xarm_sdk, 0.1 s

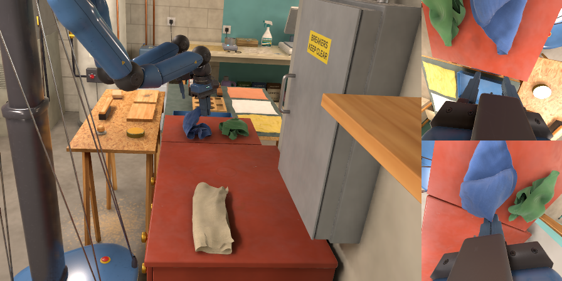R 512 135 1027, 14 0 -99, 76 64 11, 6. L 453 344 1035, 22 0 -98, -98 1 -22, 49. Base. Camera 418 -1292 1530, 8 91 -40, 100 -6 6
right.set_servo_cartesian([512.4, 134.7, 1027.2, 173.9, 5.1, 129.5])
right.set_gripper_position(57)
left.set_servo_cartesian([452.7, 343.8, 1035.3, -167.3, 0.0, -90.7])
left.set_gripper_position(447)
base.move(0.0, 0.0, 0.0)

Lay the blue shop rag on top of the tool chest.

right.set_servo_cartesian([512.2, 134.9, 1027.2, 173.9, 5.1, 129.5])
right.set_gripper_position(49)
left.set_servo_cartesian([454.4, 328.7, 1018.2, -170.1, -0.2, -90.7])
left.set_gripper_position(511)
base.move(0.0, 0.1, 0.0)
